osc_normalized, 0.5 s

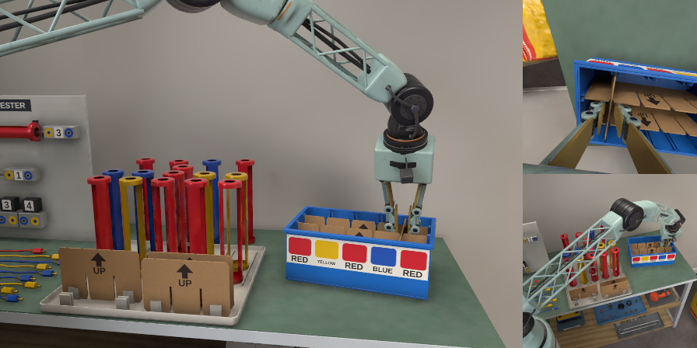R 1136 -84 922, 24 24 -94, -71 71 0, 23. Base. Camera 374 -948 1311, 41 89 -22, 91 -42 -1

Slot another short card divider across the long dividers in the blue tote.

[-0.006, -0.001, 0.201, 0.001, 0.000, 0.014, 0.74, 0.000, 0.000, 0.000]
